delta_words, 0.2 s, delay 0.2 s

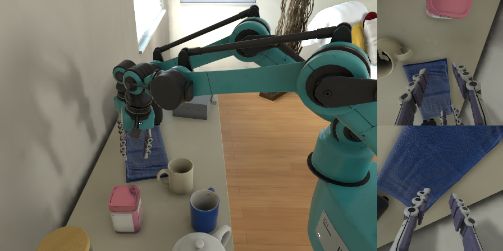R -235 598 892, -10 99 10, -75 -1 -66, 39. L -164 521 659, -17 98 10, -94 -13 -31, 49. Camera 677, 0 54 84, 100 1 0

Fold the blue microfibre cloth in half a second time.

R right 43 near 85 tipnear 1 ccw 31 tipright 4 close 1 L right 71 up 55 near 66 tipnear 1 ccw 6 tipright 3 open 5
